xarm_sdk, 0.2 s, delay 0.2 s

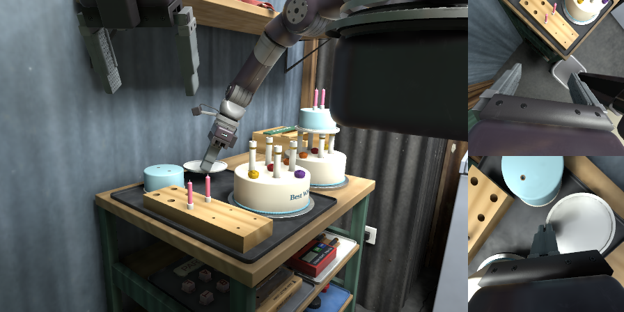R 634 -133 67, 25 33 -91, 79 -62 -1, 3. L 342 236 312, 23 -35 -91, -83 -55 0, 94. Base. Camera -9 472 323, 64 -72 -25, -75 -67 2
right.set_servo_cartesian([633.5, -132.6, 66.7, -179.6, -24.6, 51.8])
right.set_gripper_position(24)
left.set_servo_cartesian([342.4, 236.0, 311.8, 180.0, -25.0, -56.4])
left.set_gripper_position(850)
base.move(0.0, 0.0, 0.0)

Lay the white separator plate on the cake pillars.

right.set_servo_cartesian([621.1, -134.9, 112.3, -179.6, -24.6, 52.7])
right.set_gripper_position(3)
left.set_servo_cartesian([342.4, 235.9, 311.8, 180.0, -25.0, -56.4])
base.move(0.0, 0.2, 0.0)
